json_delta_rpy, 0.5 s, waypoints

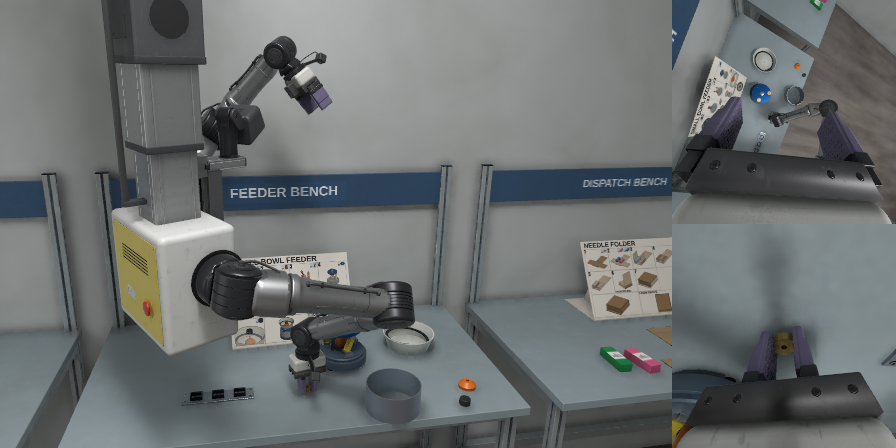R 334 -87 20, 0 0 -100, -97 24 0, 22. L 470 45 803, 50 -32 -80, -27 -94 20, 94. Base. Camera -470 -1156 922, 62 73 -29, 77 -64 2

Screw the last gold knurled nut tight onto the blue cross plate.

{"right": {"position": {"x": 45.3, "y": 17.8, "z": 81.8}, "rotation": {"roll": 0.0, "pitch": -0.2, "yaw": 30.5}, "grip": 0.01}, "left": {"position": {"x": 0.1, "y": -0.1, "z": 0.1}}}
